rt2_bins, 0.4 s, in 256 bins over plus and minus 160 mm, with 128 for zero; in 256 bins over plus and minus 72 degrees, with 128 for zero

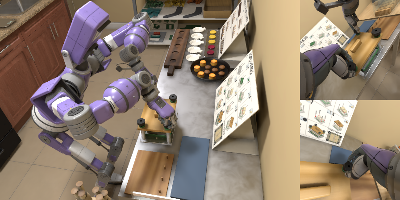R 541 -162 133, 0 0 -100, 91 -42 0, 28, tips 14 24 124, 24 68 125, 6 66 125, -10 40 60. L 421 14 132, 0 1 -100, -90 43 0, 29, tips 15 -25 124, 24 -69 125, 6 -68 125, -10 -40 59. Base. Camera 728 -914 936, -24 72 -65, 97 23 -10

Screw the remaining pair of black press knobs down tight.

0 128 128 128 128 128 55 220 128 128 128 128 128 128 128 129 129 128 129 126 128 128 128 128 128 54 218 129 126 127 128 128 128 128 129 128 128 127 127 128 128 128
